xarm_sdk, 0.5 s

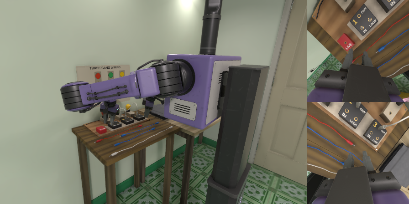R 489 -124 94, 32 -5 -95, 64 -72 25, 30. L 552 136 96, 26 -7 -96, -84 -51 -19, 30. Base. Camera -231 648 498, 62 -73 -29, -75 -66 3
right.set_servo_cartesian([489.4, -123.7, 93.9, 165.0, -11.3, 44.7])
right.set_gripper_position(269)
left.set_servo_cartesian([552.4, 135.8, 96.4, -168.7, -11.3, -61.3])
left.set_gripper_position(269)
base.move(0.0, 0.0, 0.0)

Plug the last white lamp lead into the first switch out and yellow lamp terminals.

right.set_servo_cartesian([430.4, -169.4, 92.7, 165.1, 11.2, 57.1])
left.set_servo_cartesian([479.1, 178.8, 93.4, -169.0, 10.7, -71.3])
